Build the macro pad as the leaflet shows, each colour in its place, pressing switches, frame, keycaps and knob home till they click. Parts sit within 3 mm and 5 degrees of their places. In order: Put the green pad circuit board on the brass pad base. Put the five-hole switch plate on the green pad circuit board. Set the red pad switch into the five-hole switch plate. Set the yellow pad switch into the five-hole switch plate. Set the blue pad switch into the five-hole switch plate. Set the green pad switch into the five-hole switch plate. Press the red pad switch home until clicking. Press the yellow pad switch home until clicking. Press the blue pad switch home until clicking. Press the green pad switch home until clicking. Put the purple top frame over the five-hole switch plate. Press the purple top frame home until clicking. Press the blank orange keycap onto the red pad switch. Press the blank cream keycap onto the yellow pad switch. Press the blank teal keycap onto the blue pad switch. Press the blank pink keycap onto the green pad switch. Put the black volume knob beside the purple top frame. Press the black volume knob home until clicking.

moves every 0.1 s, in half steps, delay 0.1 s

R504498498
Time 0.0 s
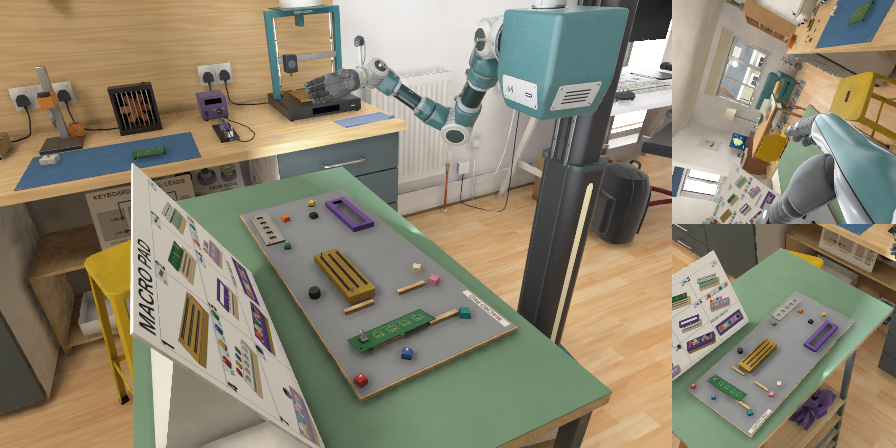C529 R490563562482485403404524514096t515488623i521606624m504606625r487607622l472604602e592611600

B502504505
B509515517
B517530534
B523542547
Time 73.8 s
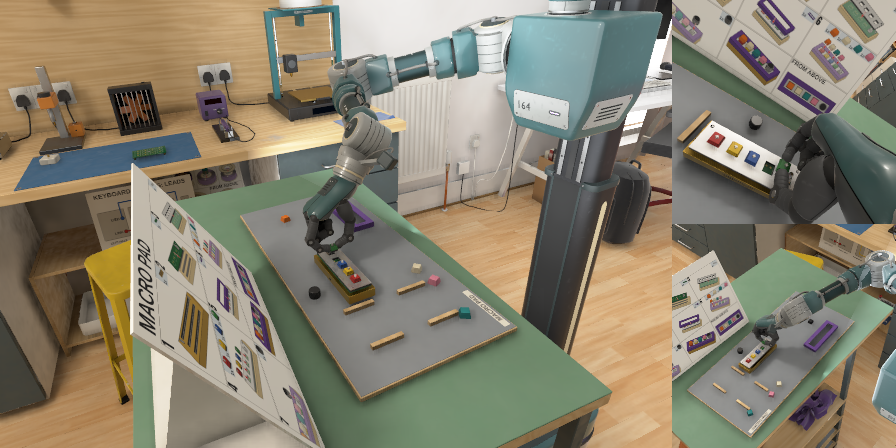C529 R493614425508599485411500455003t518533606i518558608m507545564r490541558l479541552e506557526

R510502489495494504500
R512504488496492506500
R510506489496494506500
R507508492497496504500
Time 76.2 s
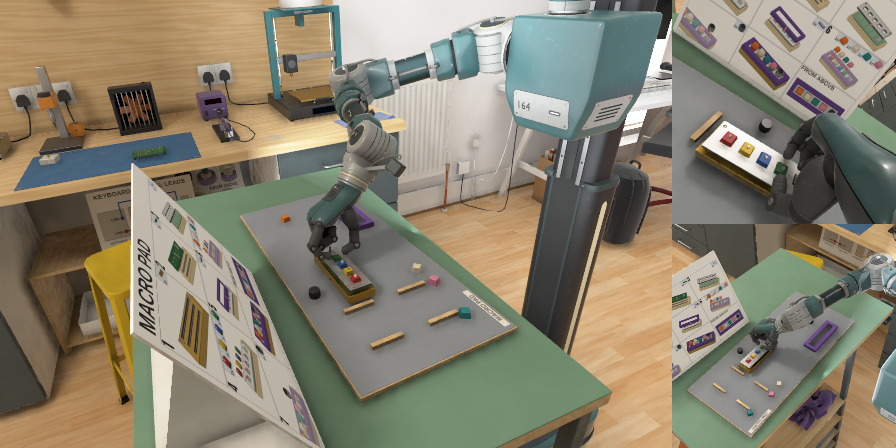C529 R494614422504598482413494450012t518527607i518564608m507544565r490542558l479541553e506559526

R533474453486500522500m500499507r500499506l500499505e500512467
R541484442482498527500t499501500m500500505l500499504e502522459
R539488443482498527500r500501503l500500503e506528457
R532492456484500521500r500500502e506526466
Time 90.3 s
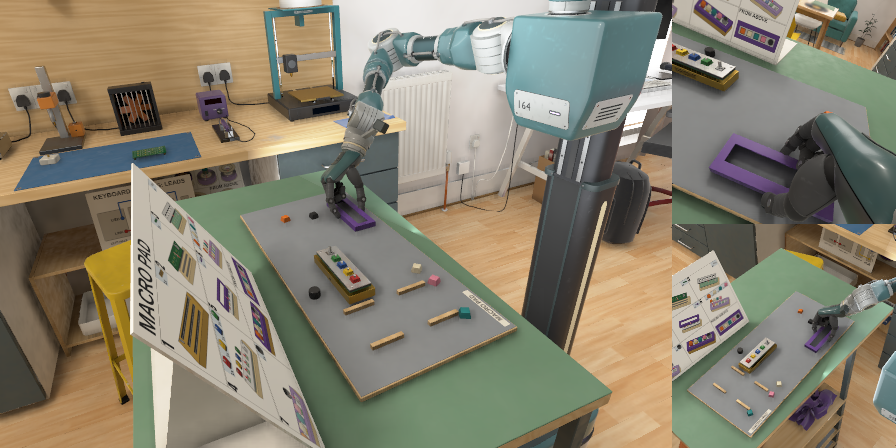C529 R500620479518593467411501455032t516511624i515572625m506544567r490540559l479540554e534548581

R502450490m500500497l500501498
R501434475r499501498
R500440449e469492473
R497464419501500502500m500501499r500501499l500501499e442504444
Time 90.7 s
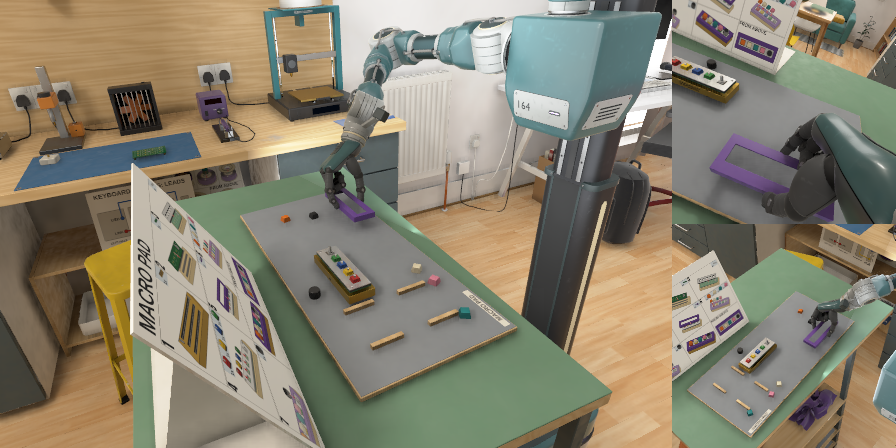C529 R499610475517593467411500455032t515511624i515572625m506544564r490541557l478541552e532546580

R492484402e429512427
R492492397e431516418
R493494399e439516414
R496494400e445514409
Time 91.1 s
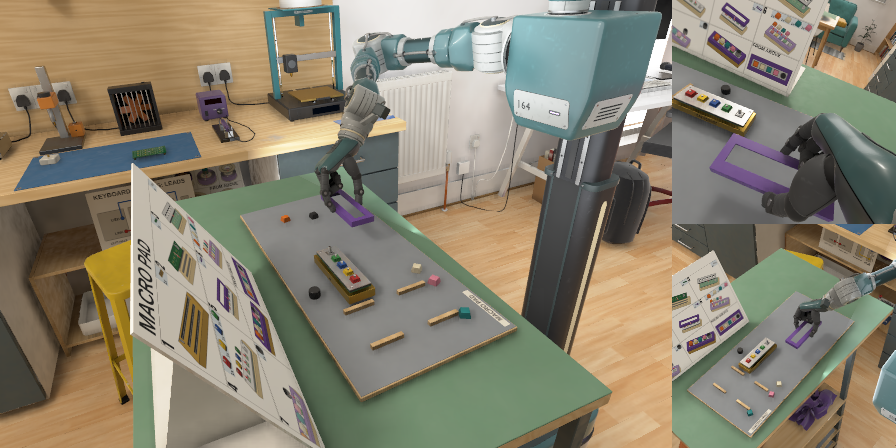C529 R498607455517593467411500455032t515511624i515572625m506545563r490542556l478542551e517549562

R496496400e452514410
R495496402e460514408
R495500407e468514411
R495504416e476512418
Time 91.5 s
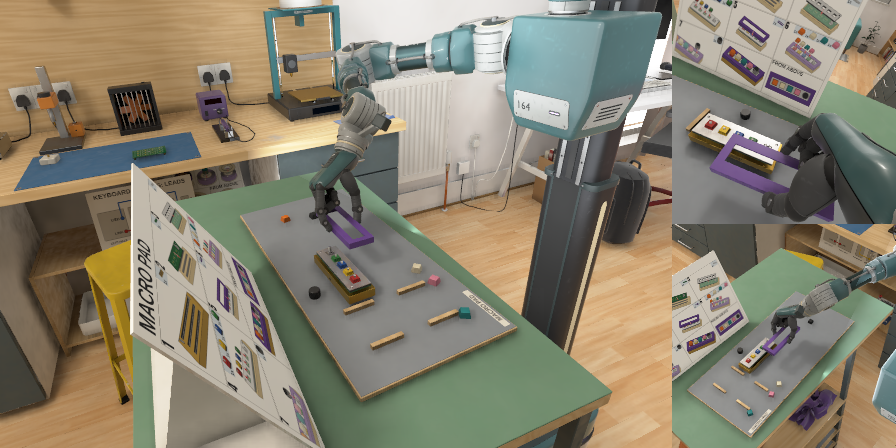C529 R496606434517593467411501455032t515511624i515572625m506545563r490542556l478542551e508551542

R497508430e483508433
R499510447
R500508467
R501504484
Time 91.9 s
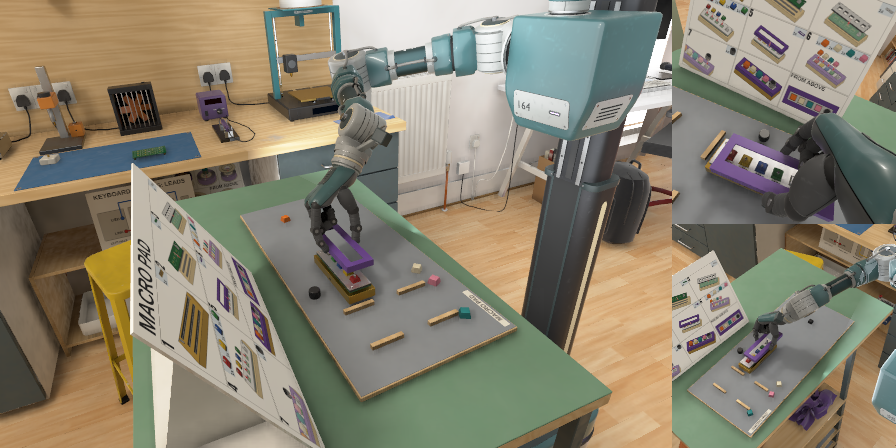C529 R495608421517593467411500455032t515511624i515572625m506545563r490542556l478542551e506553530

hold
hold
hold
hold
R504502489499500498500
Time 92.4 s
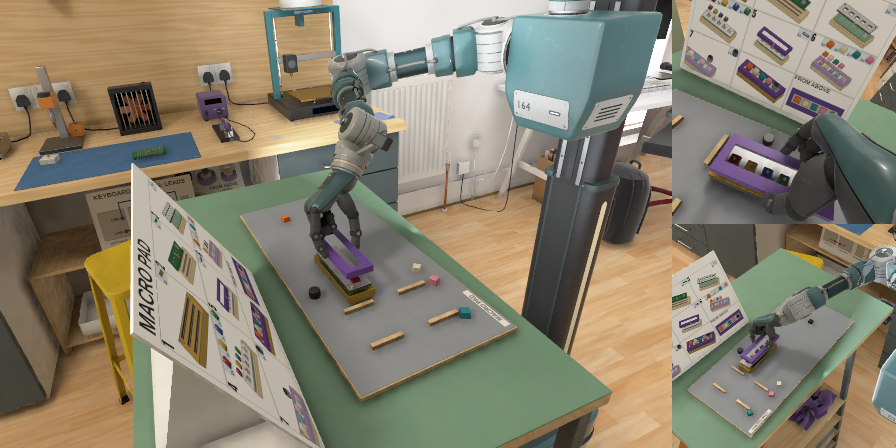C529 R495609420517593467411500455032t515511624i515572625m506545563r490542556l478542551e506554530

R504506480
R505512482
R505518493
R503520501
